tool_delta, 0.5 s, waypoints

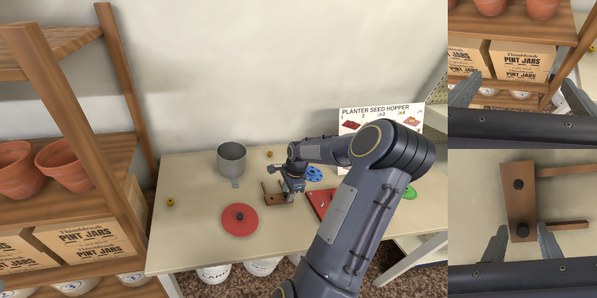R 251 649 501, 0 100 0, -14 0 99, 40. L -459 411 102, -17 57 80, 98 4 18, 110. Base. Camera 1548, 0 64 77, 100 0 0

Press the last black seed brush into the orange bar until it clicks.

R500500500500500500460 L500500500 B500500500
